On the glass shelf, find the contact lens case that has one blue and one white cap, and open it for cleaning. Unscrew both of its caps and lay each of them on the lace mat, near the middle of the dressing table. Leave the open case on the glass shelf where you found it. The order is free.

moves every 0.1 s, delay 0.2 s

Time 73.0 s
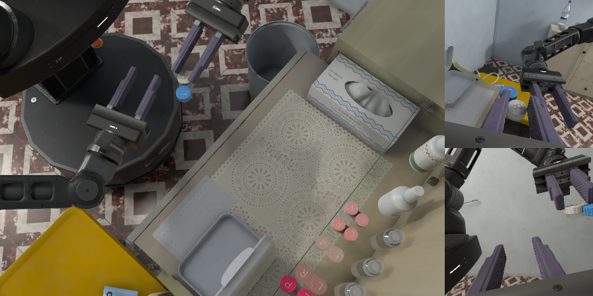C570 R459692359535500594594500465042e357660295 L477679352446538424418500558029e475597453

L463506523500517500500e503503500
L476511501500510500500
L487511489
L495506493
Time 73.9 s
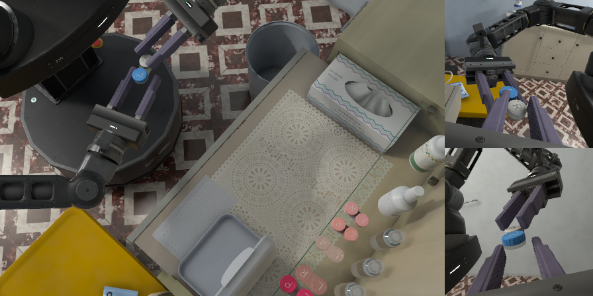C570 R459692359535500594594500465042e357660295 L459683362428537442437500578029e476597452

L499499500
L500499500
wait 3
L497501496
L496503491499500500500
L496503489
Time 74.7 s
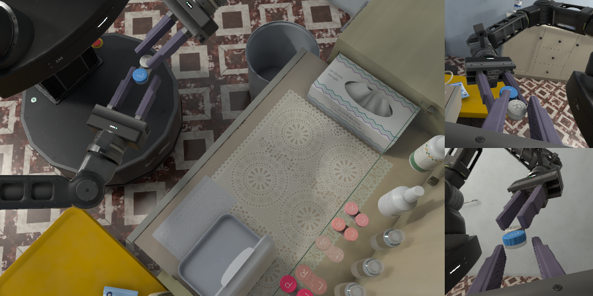C570 R459692359535500594594500465042e357660295 L459683361428537442437500578029e476598452

L496502491
L497501496
hold
hold
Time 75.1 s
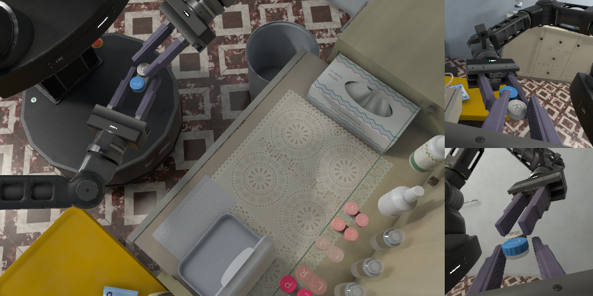C570 R459692359535500594594500465042e357660295 L458684357428537441437500578029e478599449

R499499501500500500460
R499499501500500500460
R500499500500500500460
hold
R500500501500500500466
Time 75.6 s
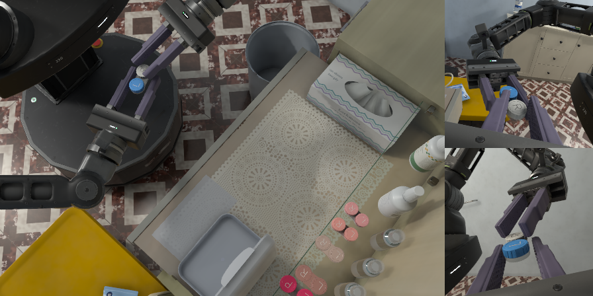C570 R459692359535500594594500465039e356660295 L457684357428537441437500578029e478599449

L499499501500500501500
hold
L499499500
hold
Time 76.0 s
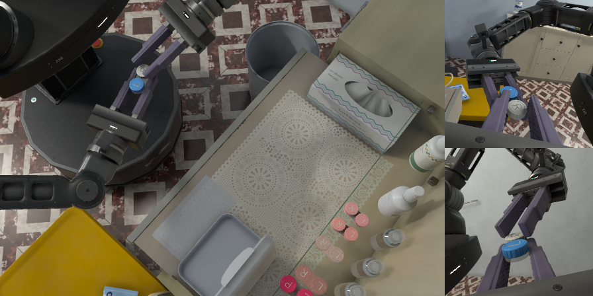C570 R459692359535500594594500465028e357660295 L458684357428536441437500578029e478599449

hold
hold
hold
L499499501500500500508
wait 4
R499499501
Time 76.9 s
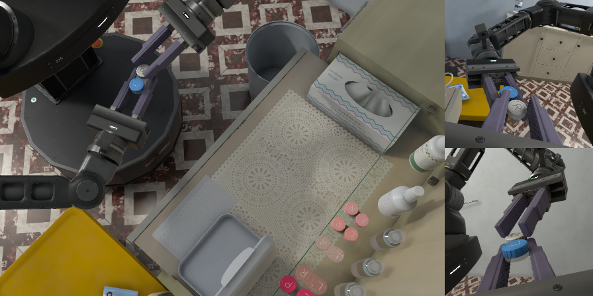C570 R459692359535500594594500465028e357661295 L457684357428536441437500578033e478599449

L500499501501501497500
L501500501504502492500
L501500501508503486500
L501500501510504483500
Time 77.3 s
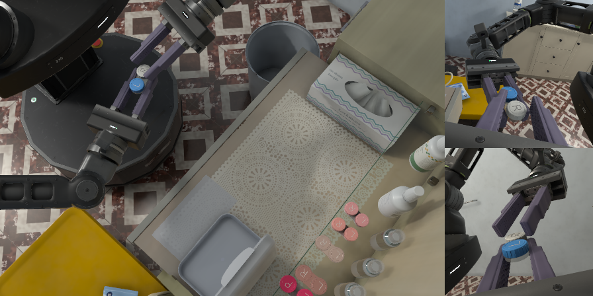C570 R459692359535500594594500465028e357660295 L458684357428540443438501578037e477599449

L502500502511505480500
L502501502512506478500
L502501501511505480500
L501501501508503485500
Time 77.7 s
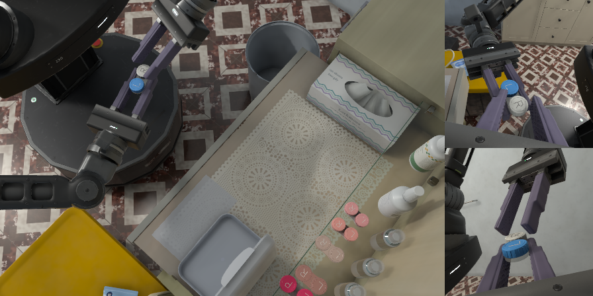C570 R459692359535500594594500465028e357660295 L459684357439566456444504583037e468592449

L501501502506503489500e488494494
L500502502506503491500e483492488
L500501501505502491500e478490485
L500500501505502490500e475490485
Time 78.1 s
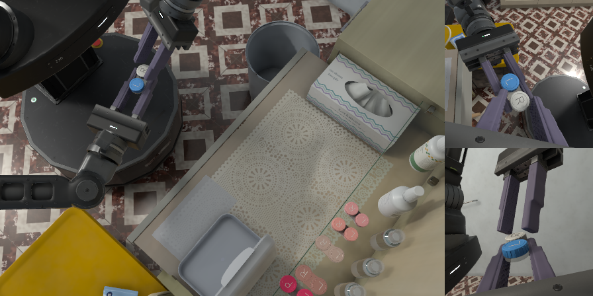C570 R459692359535500594594500465028e357660295 L459685357453582468450505586037e462588447

L499501501506503490500e473491483
L499501501506503489500e471493482
L500501501506503489500e470494483
L501501501506503489500e469495482
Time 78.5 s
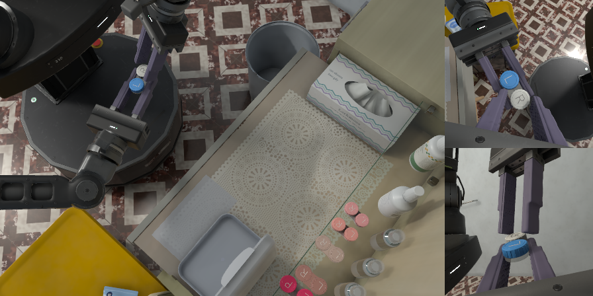C570 R459692359535500594594500465028e357660295 L459686358465591477453504588037e451584440

L501502501507503487500e462497478
L500503502509504483500e451500474
L500503502510504482500e450504475
L501502501508504485500e457507478
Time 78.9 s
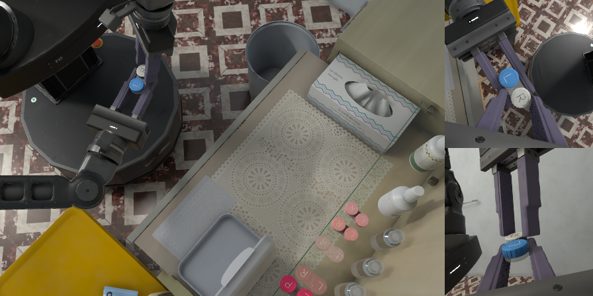C570 R459692359535500594594500465028e357660295 L460687358482598489458503591037e437582432

L501502501505503490500
hold
L500500502
hold
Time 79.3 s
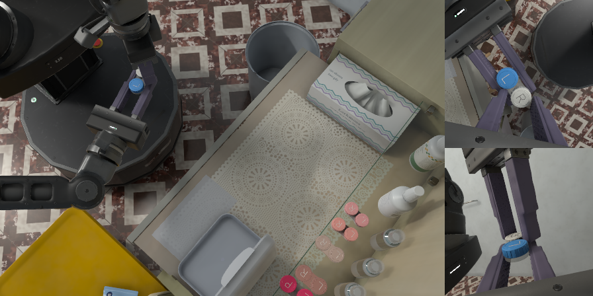C570 R459692359535500594594500465028e357660295 L460688358500600500463501593037e419584423

hold
hold
L500500502e497502497
L500500503501500500463e495502496
Le497501497
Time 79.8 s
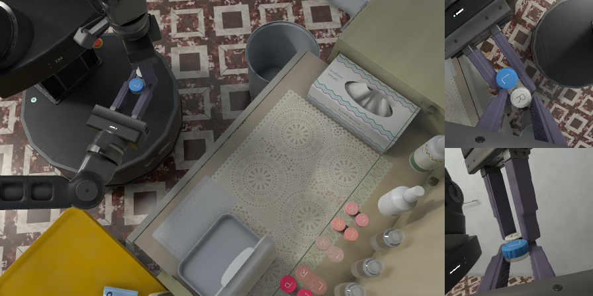C570 R459692359535500594594500465028e357660295 L460688358500600500463500593037e419584423

hold
hold
hold
hold
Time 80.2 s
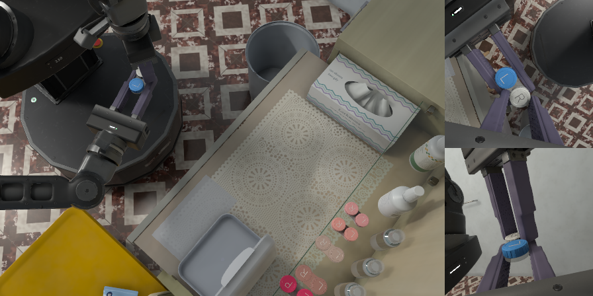C570 R459692359535500594594500465028e357660295 L460688358500600501463500593030e418584422

L500499502500496501500e496502498
L500500503500477501500e476509489
L499499504500456500500
L497499504500446499500
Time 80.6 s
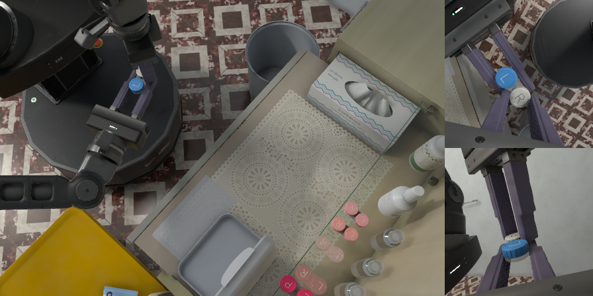C570 R459692359535500594594500465028e357660295 L460688358500600501461499592029e417585422

L497500503500444499500
L497500503501445500500
L496499502501446500500
L496500502500446500500
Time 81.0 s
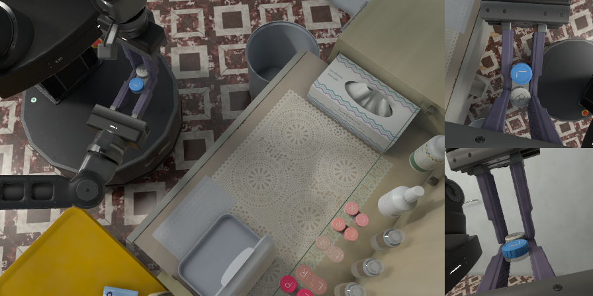C570 R459692359535500594594500465028e357660295 L459688359500600500409500541029e403591416

L496500501500449500510e481517488
L498500502500469500506
L499500502500490500500
hold
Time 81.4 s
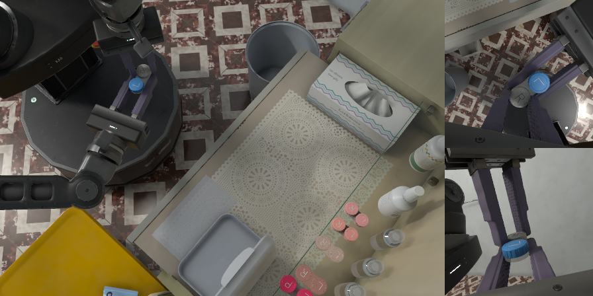C570 R459692359535500594594500465028e357660295 L458688359500600500408500461029e393599409

hold
L500499501
L500499501500504500500
L502499502500524500500
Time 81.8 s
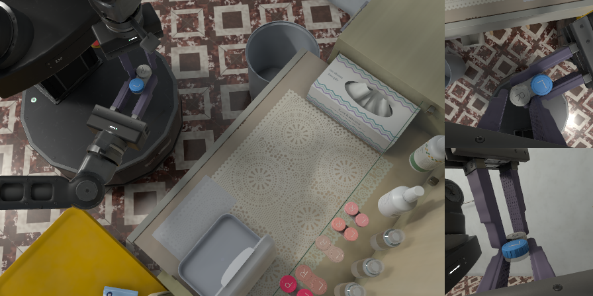C570 R459692359535500594594500465028e357660295 L458688359500600500412500453035e392600409

L503499502500544500500
L504500501500553500500
L504500501500554500500e526482513
L503499500500554500500e524484512
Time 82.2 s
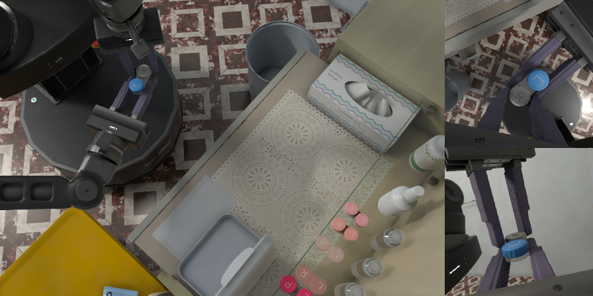C570 R459692359535500594594500465028e357660295 L458688360500600500401500487035e396596411

L503498499500554500500e513492505
L502499498500554500500e504499498
L502500499500551500465e501502497
L501499500499531500500
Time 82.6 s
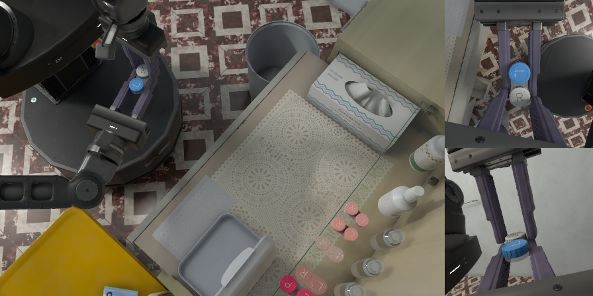C570 R459692359535500594594500465028e357660295 L460688359500600500424500565035e405590415

L500499501499510500500
hold
L500500501500500500500
hold
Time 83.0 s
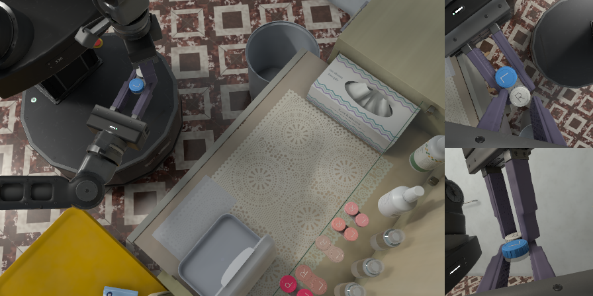C570 R459692359535500594594500465028e357660295 L460688358500600500463500593035e405590415

L500499502500496500500
L499499503500477500500
L498500504500456500500
L497500504500447500500
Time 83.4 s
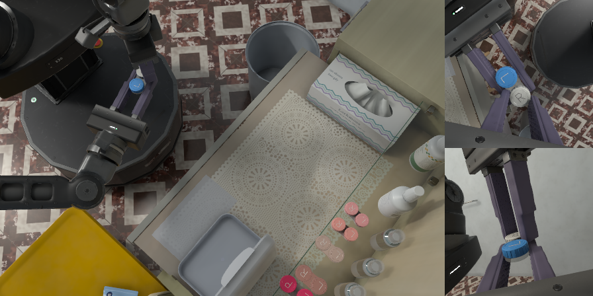C570 R459692359535500594594500465028e357660295 L460688358500600500461500592029e405590415

L497499504501446500500
L496499503501446500500e481518487
L496500502501446500500e490509494
L496500501500446500500e496503498
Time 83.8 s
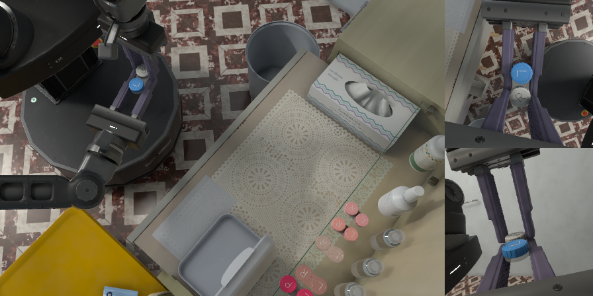C570 R459692359535500594594500465028e357660295 L459688359500600500409500541029e395597410

L497500501500449500510e493507496
L498500501500469501506
L499500501500490501500
hold
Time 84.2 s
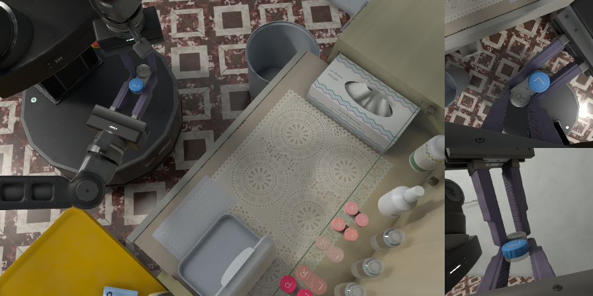C570 R459692359535500594594500465028e357660295 L458688359500600500408500462029e391601408

L500500502500500500500
hold
L500499501500504500500
L501499501500523500500
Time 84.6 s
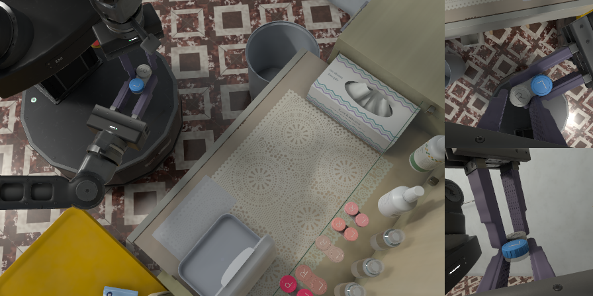C570 R459692359535500594594500465028e357660295 L458688359500600500412500453035e391602407

L503499502500544500500
L504499502500553500500
L503499501499554500500
L503499500499554500500e525481514
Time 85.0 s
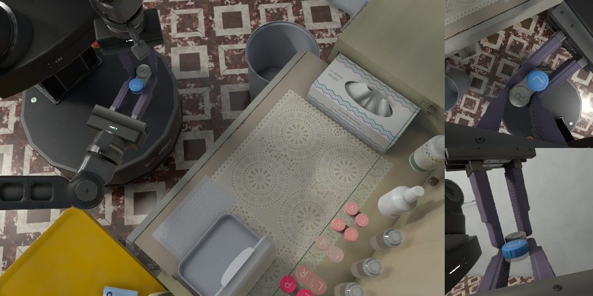C570 R459692359535500594594500465028e357660295 L458688360500600501401500487035e394598409

L503499499500554500500e521487509
L503499498500555500500e513494504
L502499498500551500464e506498501
L501499500499531500500
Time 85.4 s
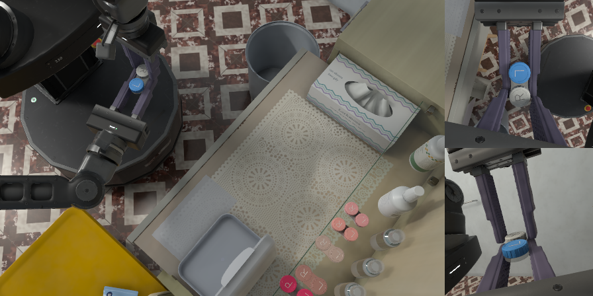C570 R459692359535500594594500465028e357660295 L460688359499600500424499565035e404591415

hold
L500500501500501500500
hold
hold
